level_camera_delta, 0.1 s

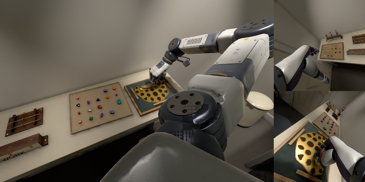R 114 515 553, 0 100 0, -90 0 -43, 8, tips 15 30 124, 15 62 125, 7 44 72, -10 41 64, -22 40 58. L -579 187 -38, 0 100 0, 86 0 -51, 96, tips 15 12 123, 21 -106 124, 4 -106 125, -13 -107 122, -28 -104 102. Head -59 46. Camera 565, 0 72 70, 100 0 0

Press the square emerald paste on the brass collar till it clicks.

R500498501500500500501t500500501i500502500m500500501r500500502l500500501 L500500500 E501500
